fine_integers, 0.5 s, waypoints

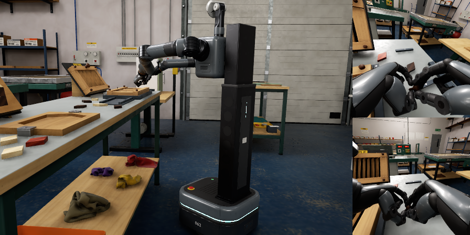R 756 18 942, -5 60 -80, 98 18 8, 6, tips 13 34 124, 24 58 125, 6 55 124, -13 42 57. L 758 33 911, 18 -69 -71, -84 -48 25, 4, tips 16 -31 107, 25 -59 109, 6 -44 67, -13 -42 59. Base. Camera -1088 1546 1051, 69 -71 -17, -72 -70 2
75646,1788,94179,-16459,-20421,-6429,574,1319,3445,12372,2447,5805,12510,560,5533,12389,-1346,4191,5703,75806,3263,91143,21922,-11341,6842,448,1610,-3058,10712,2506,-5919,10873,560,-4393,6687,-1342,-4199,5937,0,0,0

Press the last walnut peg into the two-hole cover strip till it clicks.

75613,1970,94177,-16453,-20403,-6448,0,1747,4583,12081,2349,5108,12282,560,5292,12244,-1327,4135,5737,75571,3899,91987,21920,-11343,6847,2224,1912,-1684,10685,2606,-6619,10873,560,-4327,7439,-1318,-4036,6669,-2,0,2
